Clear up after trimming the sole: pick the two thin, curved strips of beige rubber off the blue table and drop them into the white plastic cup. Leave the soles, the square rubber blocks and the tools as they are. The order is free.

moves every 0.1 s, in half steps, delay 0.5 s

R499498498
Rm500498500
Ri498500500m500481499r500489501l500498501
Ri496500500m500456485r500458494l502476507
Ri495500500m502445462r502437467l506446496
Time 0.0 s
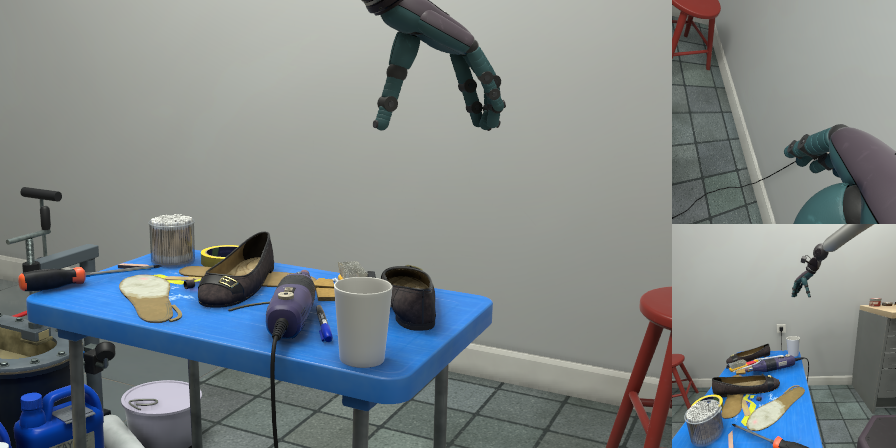C513 R527525486500600500596500529096t515488623i521606624m504606625r487607622l472604602e429434442

Rm502460457r503451448l507440468
Ri498500500m502484470l505463455
Rm501496487l501490465
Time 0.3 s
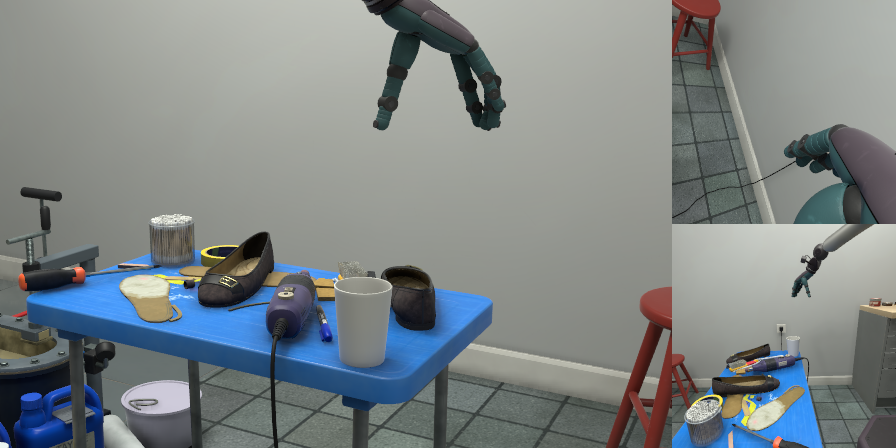C513 R527525486500600500596500529096t515488623i521606624m504604625r487606622l472604602e429434442

Rm500499494l500500486
Rt500501500i500499500m500500496r500500495l500501494
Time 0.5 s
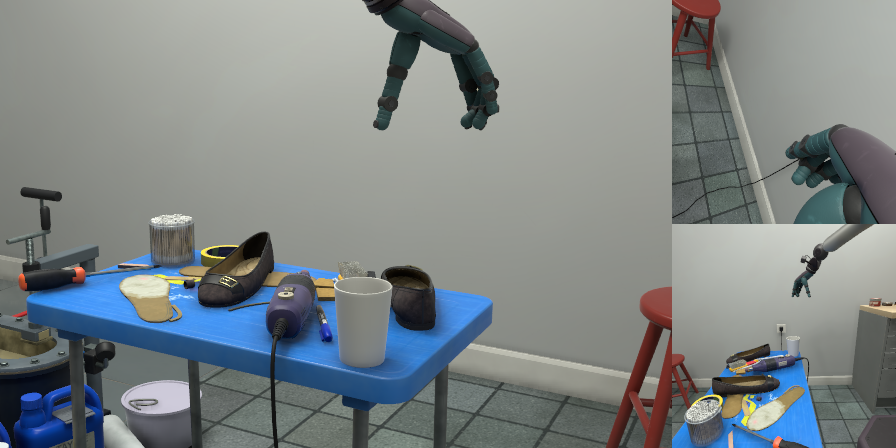C513 R527525486500600500596500529091t515488623i519605624m504583622r487589622l472597606e429434442

R486502508t500512501i500489501m500500497
R468506521500502500500t500515501i500487501
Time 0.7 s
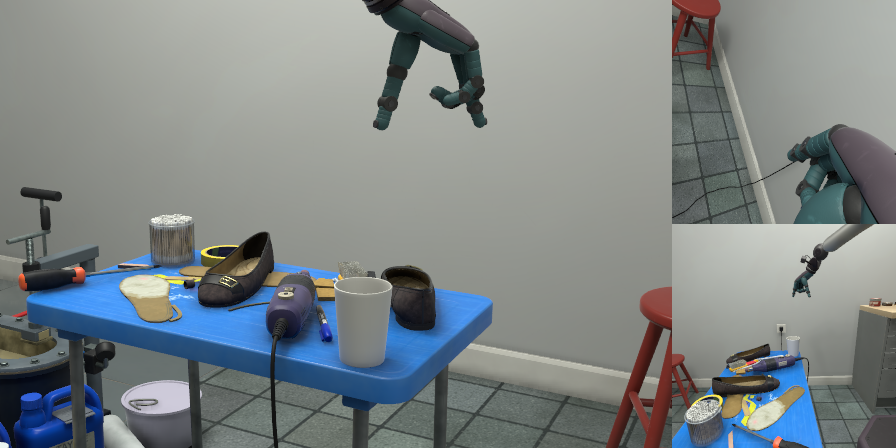C513 R527525486500600500596500529072t515488623i516604624m506545585r490540580l478541586e429434442

R443512540t500513499i500485495
R424516554501504502500t500511493i500486487
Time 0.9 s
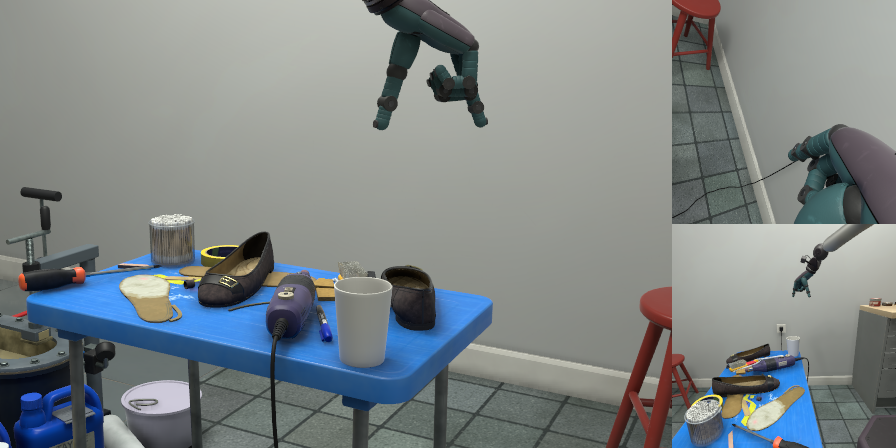C513 R527525486500600500596500529072t515488623i515605624m506544578r490540571l478538564e429434442

R410520566501504502500t501513484i501487483
R400522574499506503500t501510485i501490489
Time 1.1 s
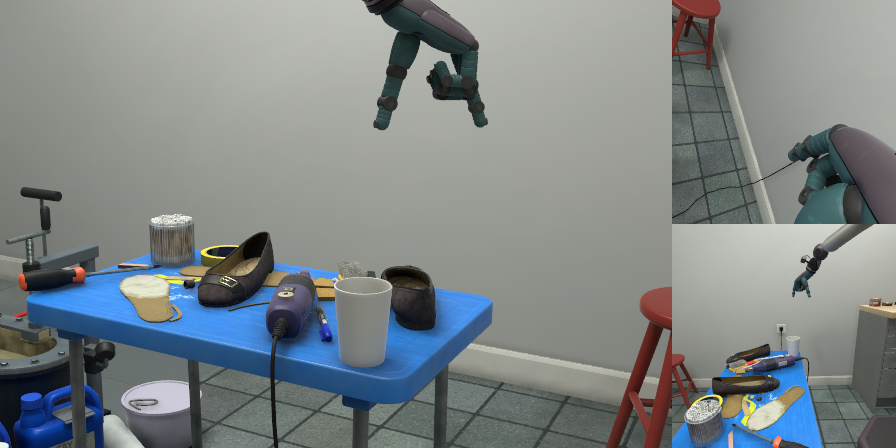C513 R527525486500600500596500529071t515488623i515605624m506543576r490540569l478538562e429434442

R393524579499506503500t501510489i501490495
R392524581499508503500t501511496i501491499
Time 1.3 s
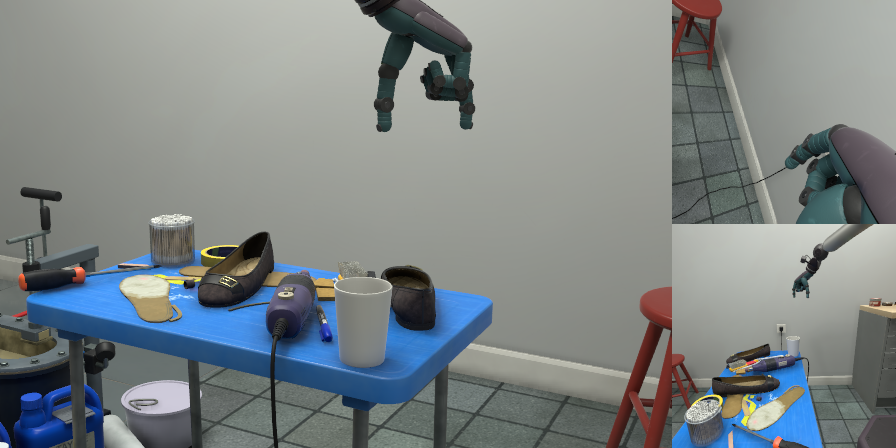C513 R524526488500600500596500528053t515501624i515593625m506543574r490540566l479539560e428434443

R392524579499508503500t501512499i501488500
R392524579500508504500t501509500i501495500
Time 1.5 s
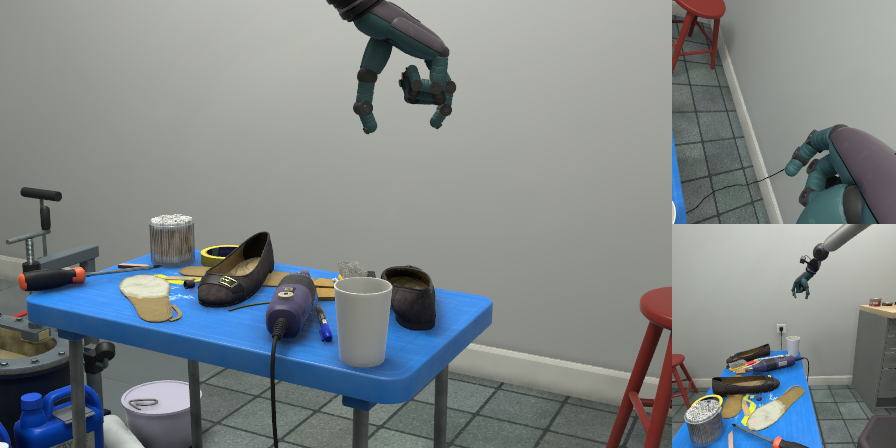C513 R518527493499600500596501527039t516508620i516582616m506543574r490540566l479539560e425433446

R392524579500508504500t500506500i500495500
R392524579500508504500t500504500
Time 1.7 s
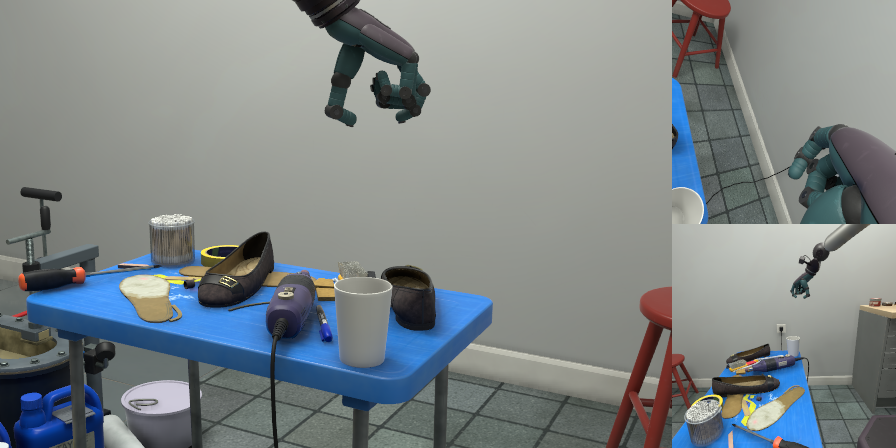C513 R512529497499600500596501526030t516515611i516577609m506543574r490540566l479539560e420432449

R390524580499508503500t499496499i500496499m500500499r500500499
R390524580499508503500t500504496i502489495m500500497r500500497l500500498
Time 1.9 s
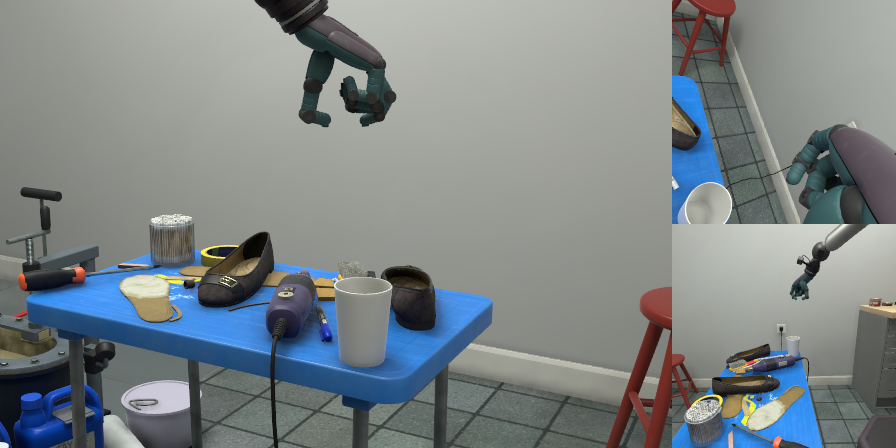C513 R504531504498600500597502524022t517520607i517570608m506543574r490540566l479539560e416431454

R390524582501506502500t500500499i500498499m500501500r500501500l501500500
R392524581501506502500t501508498i501494498m500500499r500501499l500500499
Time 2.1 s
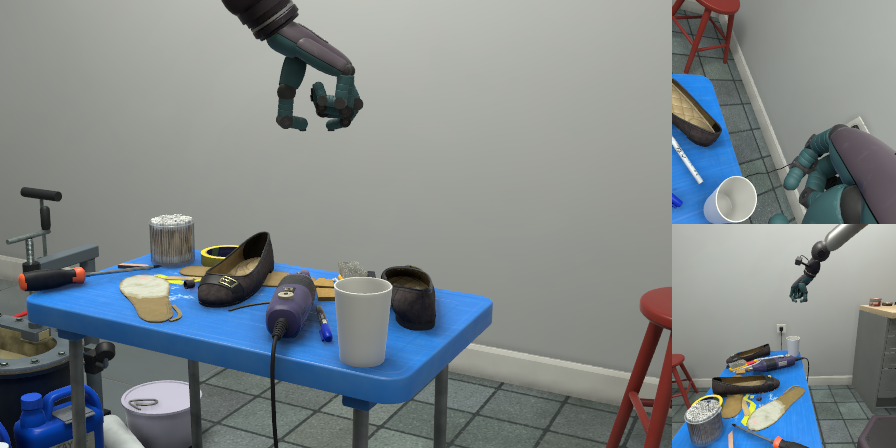C513 R493533512497600499598503522011t518528607i518565608m506543574r490540566l479539560e411431457

R396524575501506504500t500500501i499506502m500500502r500500501l500500501
R403522571499506503500t500499502i499505502r500500501
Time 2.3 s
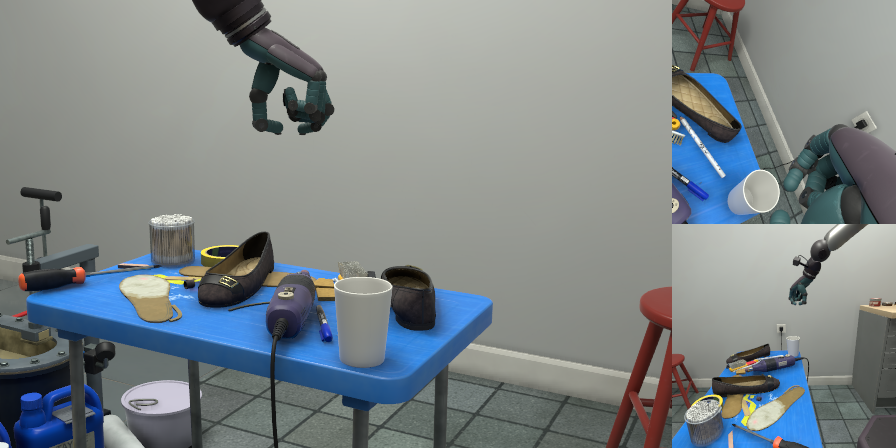C513 R486535517496600499598504520008t517530607i518563608m506543574r490540566l479539560e407432461

R415518562499504503500i499505502
R428516552t500499501
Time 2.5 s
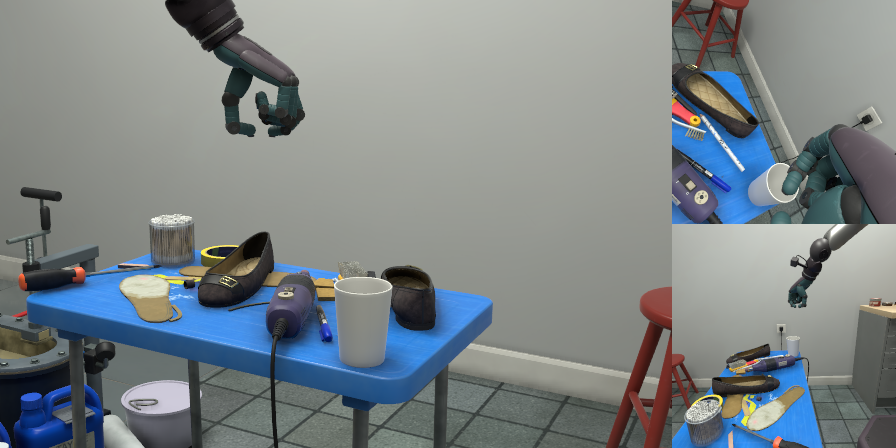C513 R475537525495600499598505517004t517531605i519557605m506543572r490540565l478539559e403432465

R447510536501502502500
hold
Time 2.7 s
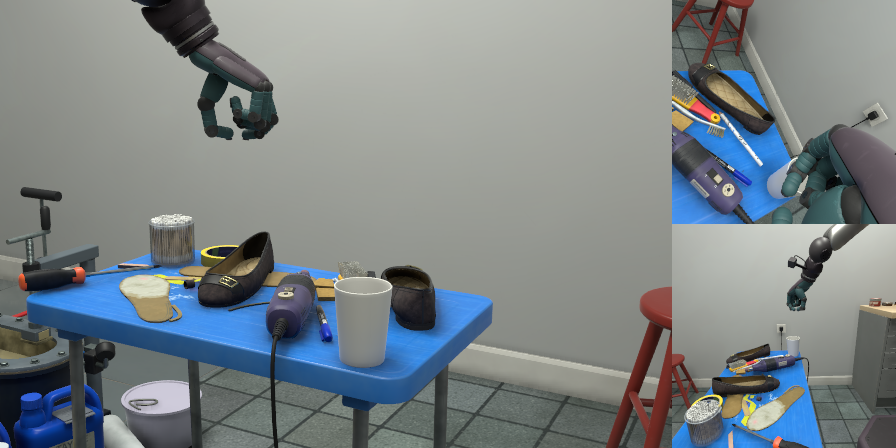C513 R467539532495600499599505516001t518534605i519556606m506543573r490541565l479539559e399434468

hold
R496498501
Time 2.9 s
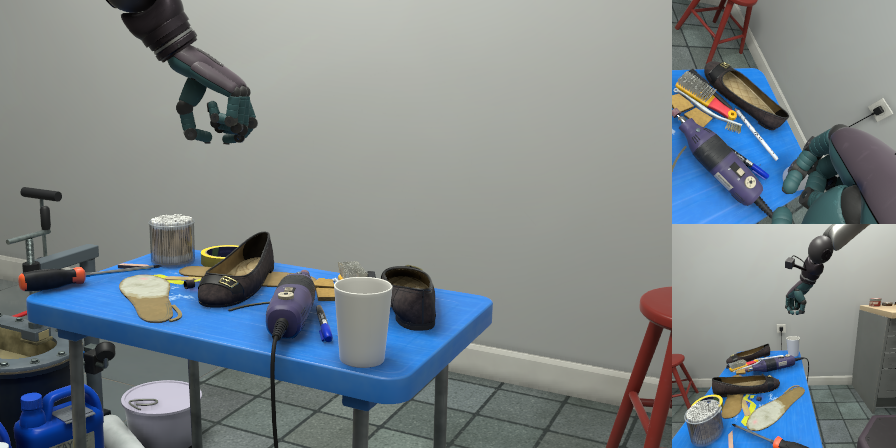C513 R459541538494600499599506514005t517532606i518561607m506543574r490540566l479539559e396435471

hold
hold
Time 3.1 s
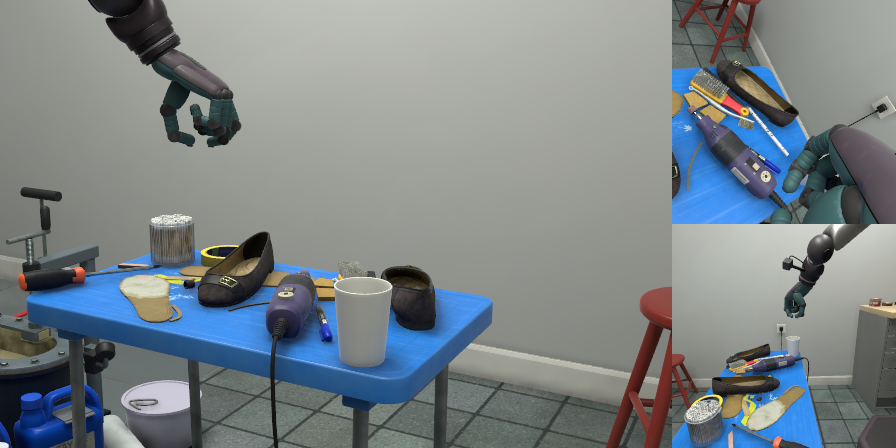C513 R453543542494600499599506513006t517532607i518562608m506543574r490540566l479539560e393437474

hold
hold
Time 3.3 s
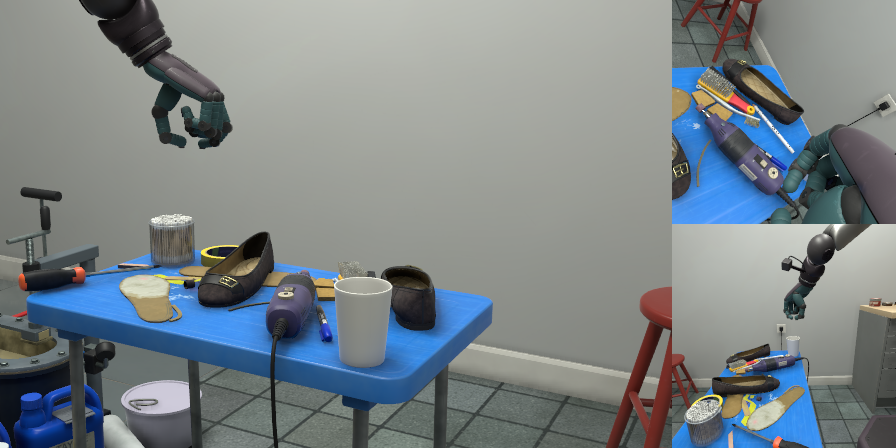C513 R451543544493600499599507513006t517532606i518562608m506543574r490541566l479539560e392437475

R499498496
R499496496
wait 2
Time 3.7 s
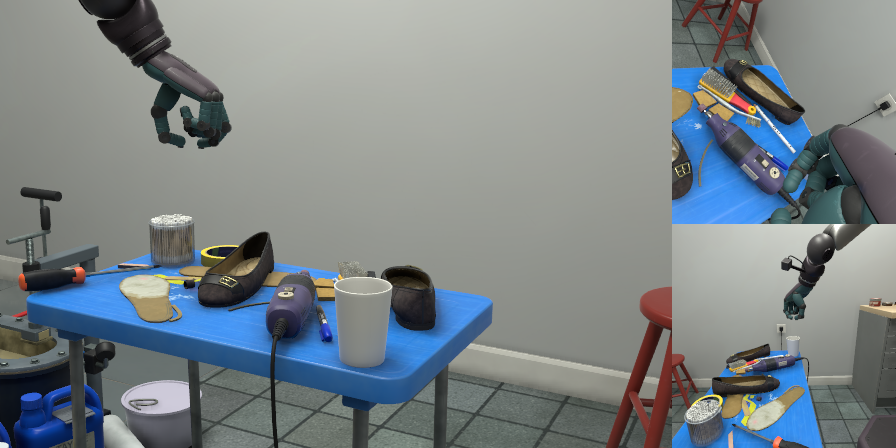C513 R451543544493600499599507513006t517532606i518562608m506543574r490541566l479539560e392437475

hold
R499500498
R499508498e504510500
R499524498e504526500
R499542498e503542501
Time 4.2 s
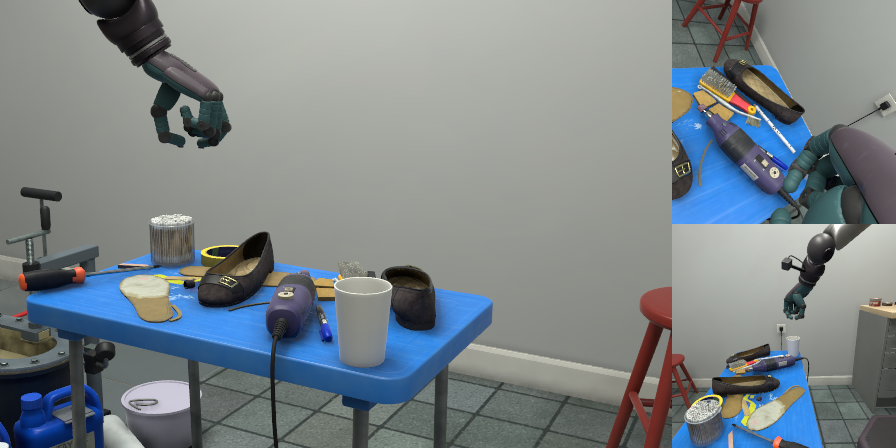C513 R451543544493600499599507513006t517532606i518562608m506543574r490541566l479539560e392437475

R499558498e500554506
R499562496e500558506
R499562496e500558504
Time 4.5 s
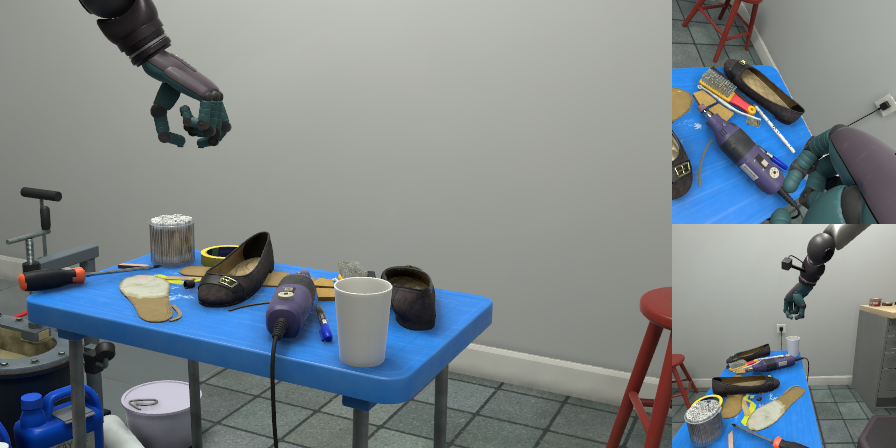C513 R451543544493600499599507513006t517532606i518562608m506543574r490541566l479539560e392437475

R499556496e499558503
R499554498e500558500
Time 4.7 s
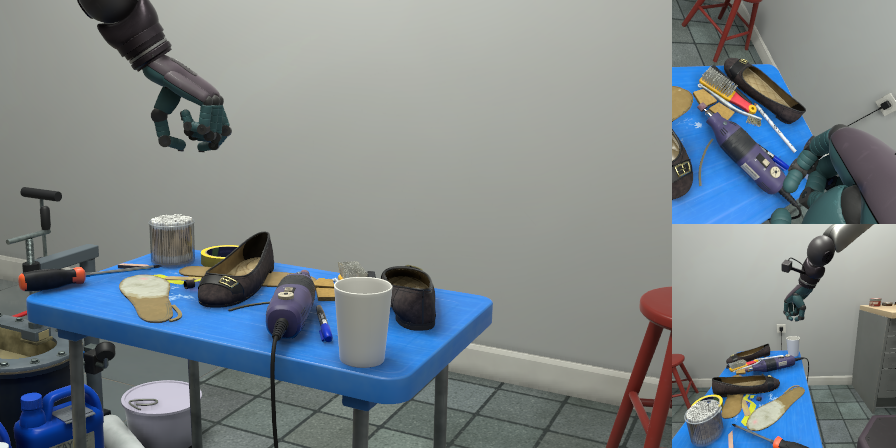C513 R451545544493600499599507513006t517532606i518562608m506543574r490541566l479539560e392438475

R499556498e501558502
R499554498e501558502
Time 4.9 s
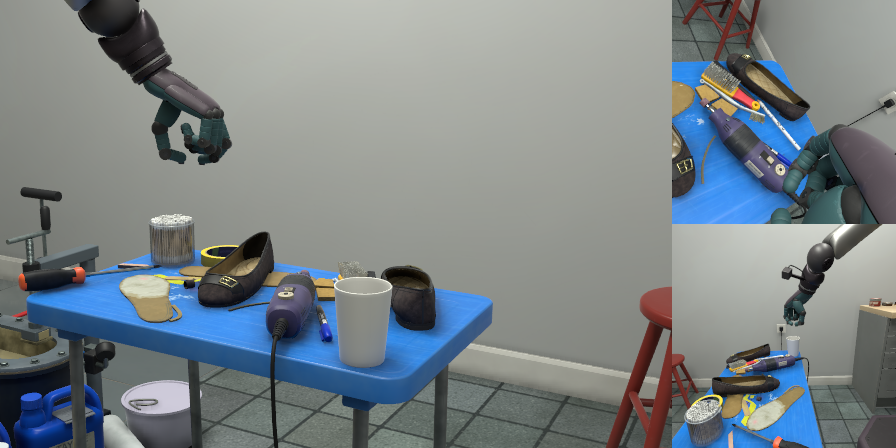C513 R451549544493600499599507513006t517532606i518562608m506543574r490541566l479539560e393443476

R499548498e499554498
R499534498e500546494
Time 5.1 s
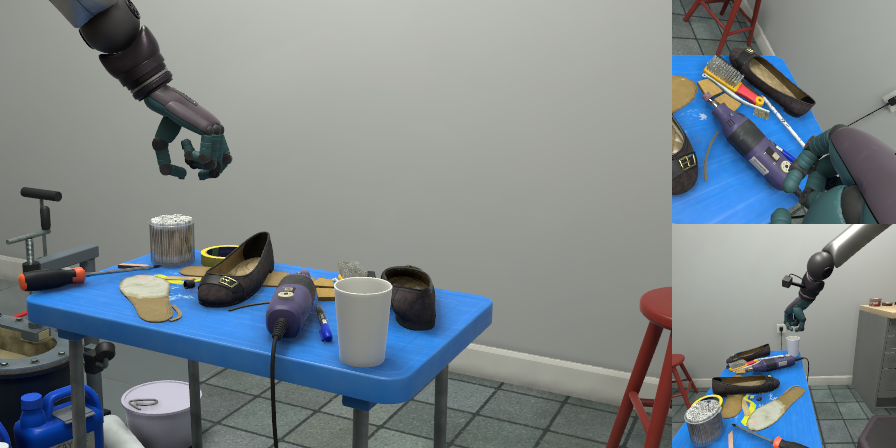C513 R451554544493600499599507513006t517532606i518562608m506543574r490541566l479539560e393447476

hold
hold
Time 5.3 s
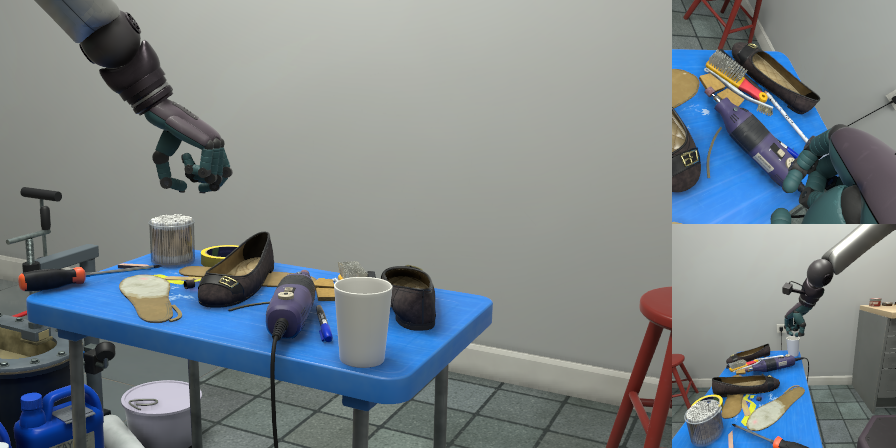C513 R451560544493600499599507513006t517532606i518562608m506543574r490541566l479539560e392452476

hold
hold
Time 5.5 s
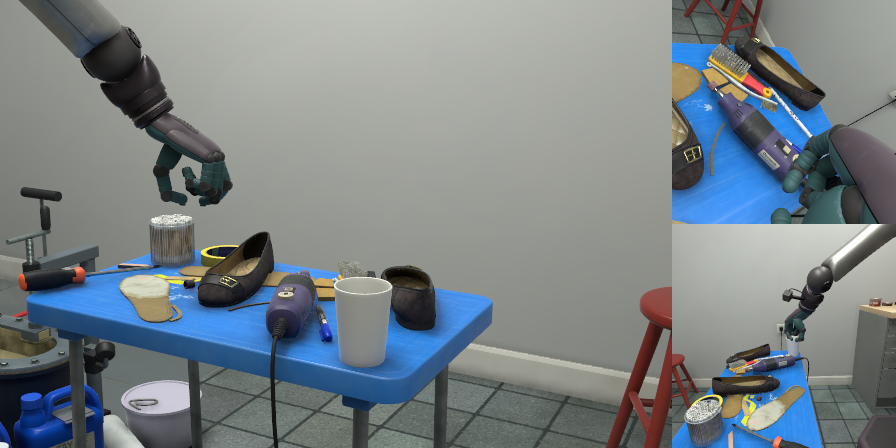C513 R451565544493600499599507513006t517532606i518562608m506543574r490541566l479539560e393456476

R487524505501496502500
R477546513499492503500
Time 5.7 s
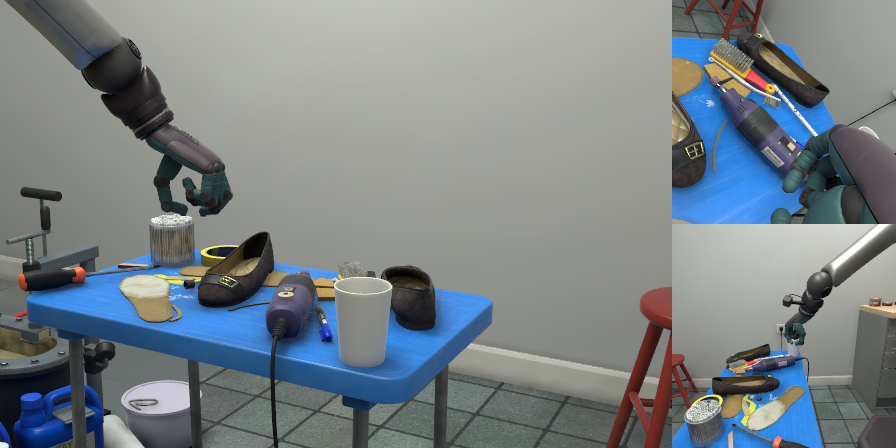C513 R451568544493600499599507513006t517532606i518562608m506543574r490541566l479539560e393460476

R465574520498488505500
R458586525498484507500
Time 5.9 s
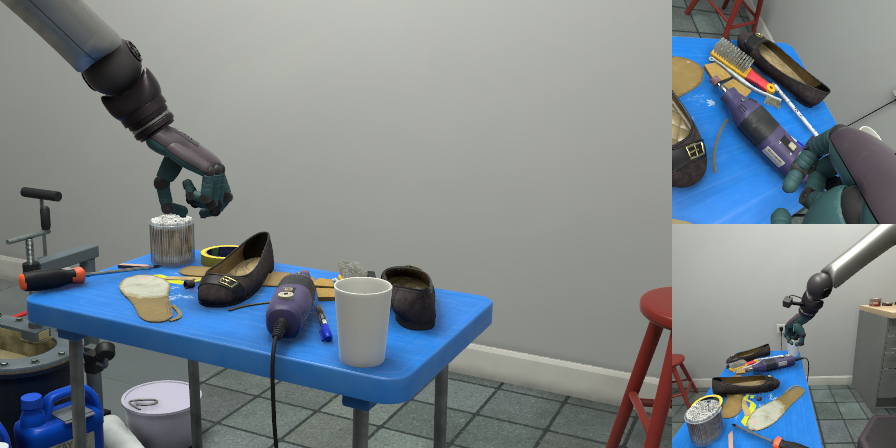C513 R451568544493600499599507513006t517532606i518562608m506543574r490541566l479539560e393462475

R456590526499482509500
R458584525499482509500
R465572520500486506500
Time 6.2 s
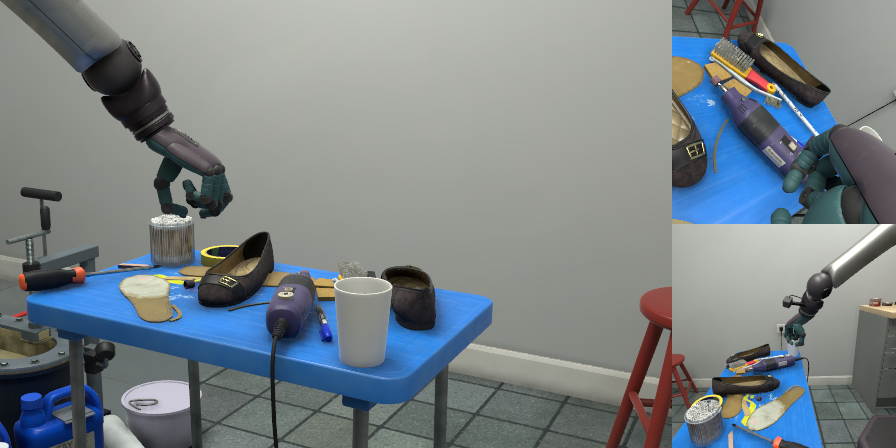C513 R451568544493600499599507513006t517532606i518562608m506543574r490541566l479539560e393462475

R472556515500490504500
R480536510
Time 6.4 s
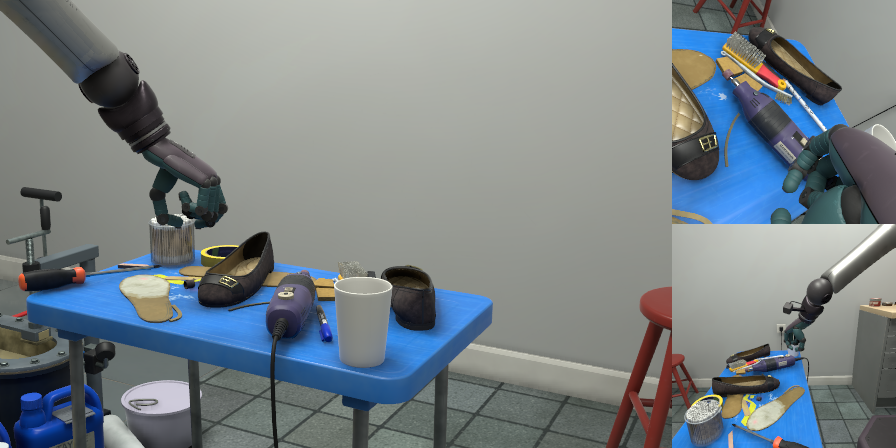C513 R449572545492600499599508515006t517532606i518562608m506543574r490541566l479539560e393464478

R489518504
hold
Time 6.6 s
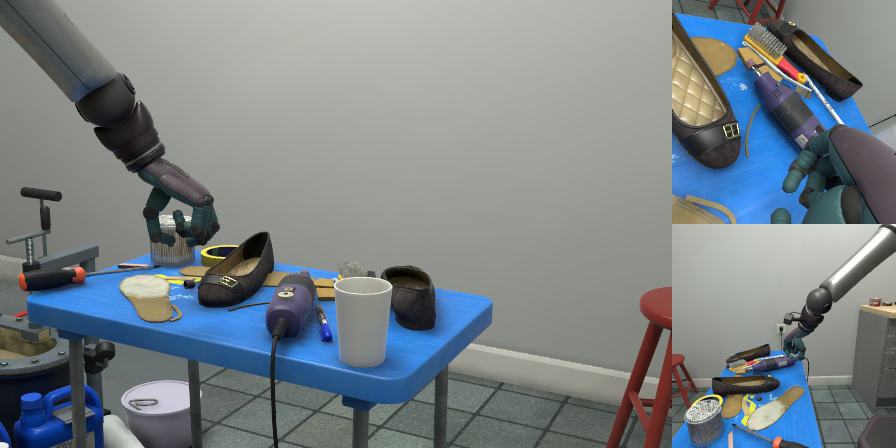C513 R446579547490599498598510519006t517532606i518562608m506543574r490541566l479539560e393467482

hold
hold
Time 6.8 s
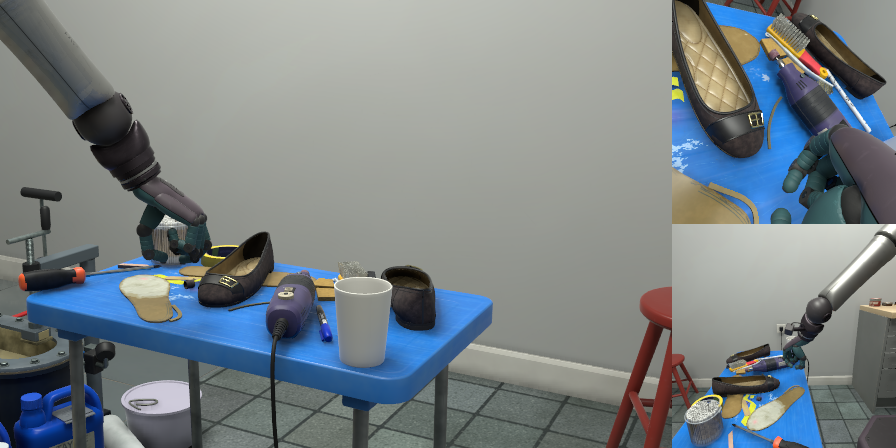C513 R442586549488599496596513524006t517532606i518562608m506543574r490541566l479539560e393470486

R501514497
R504530499
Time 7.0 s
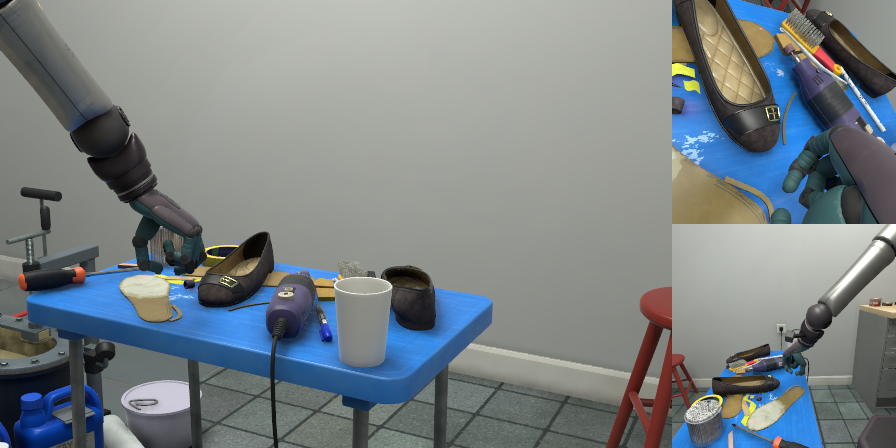C513 R440591551487599496595514527006t517532606i518562608m506543574r490541566l479539560e393472488

R504544499
R504548499
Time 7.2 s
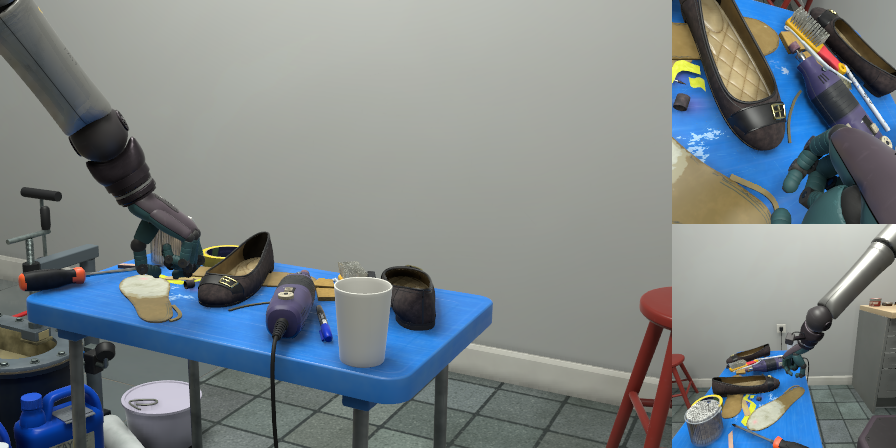C513 R439592551486599496595514527006t517532606i518562608m506543574r490541566l479539560e393473488

R501544497
R501540497
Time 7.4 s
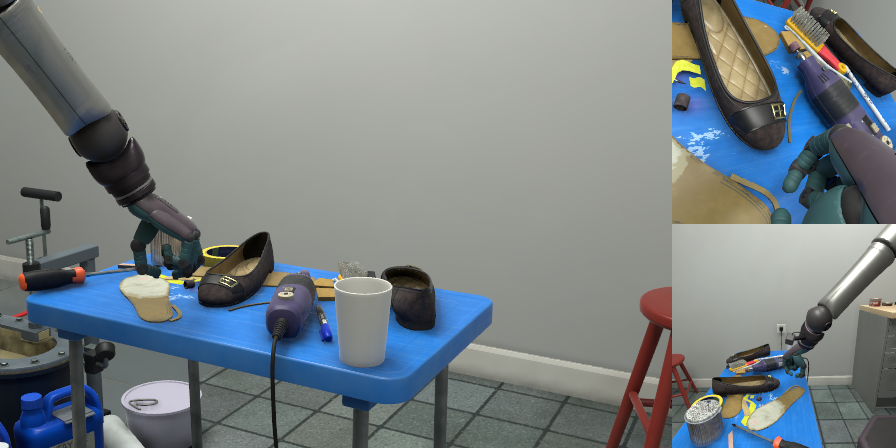C513 R439592551486599496595514527006t517532606i518562608m506543574r490541566l479539560e393473488

R499532498
R500528500
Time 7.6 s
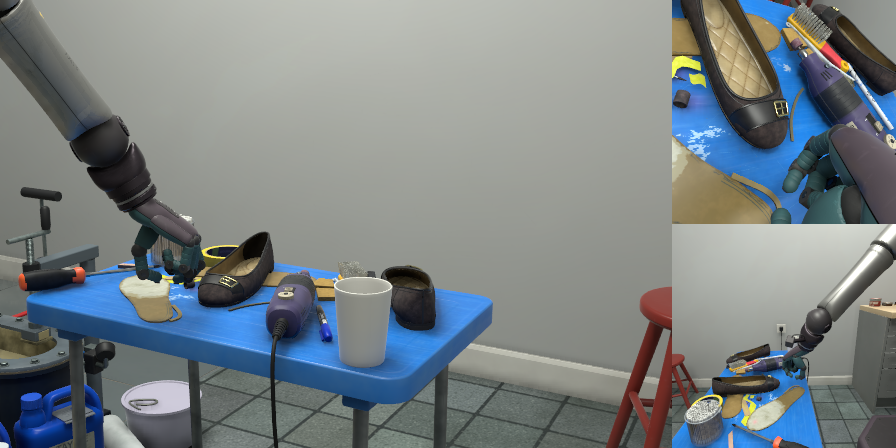C513 R439594551486599496595514527006t517532606i518562608m506543574r490541566l479539560e393474489

R500520500
R499516498
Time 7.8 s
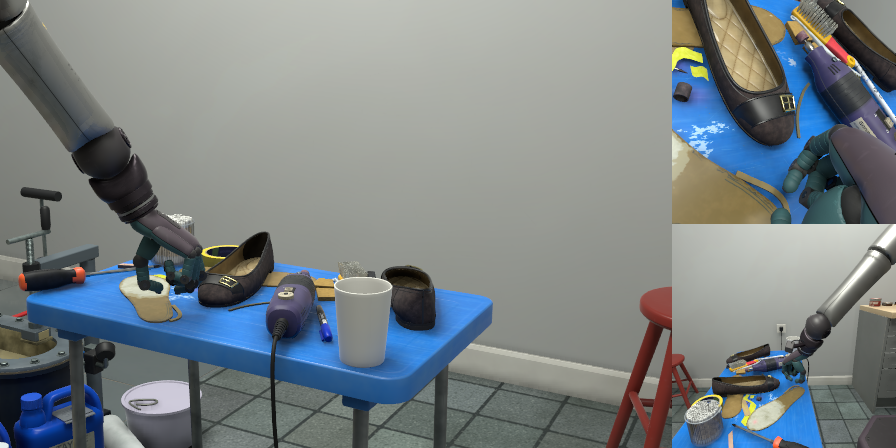C513 R440599551486599496595514527006t517532606i518562608m506543574r490541566l479539560e393476492

hold
hold
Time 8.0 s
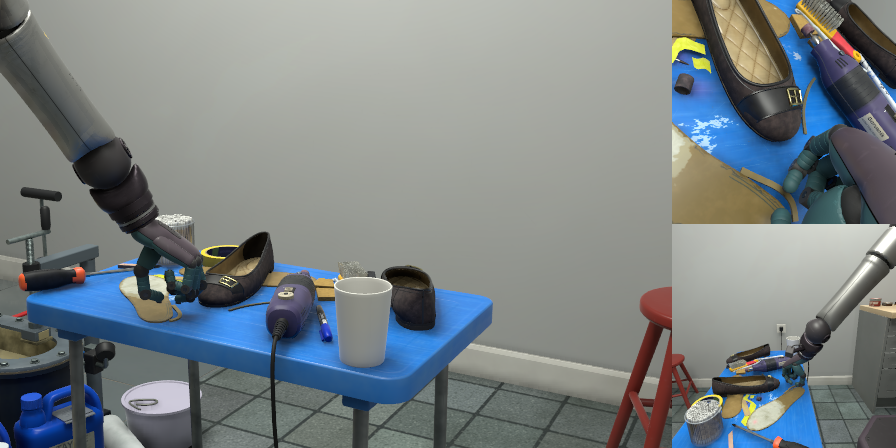C513 R440603551486599496595514527006t517532606i518562608m506543574r490541566l479539560e393479493

hold
R499502498
